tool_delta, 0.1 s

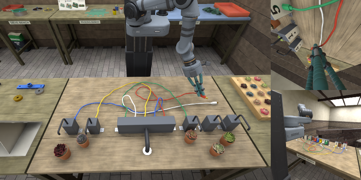R 397 617 563, 44 81 -39, -61 59 54, 13. Base. Camera 719, 0 72 69, 100 0 0

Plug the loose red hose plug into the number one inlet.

R510491512501512515487
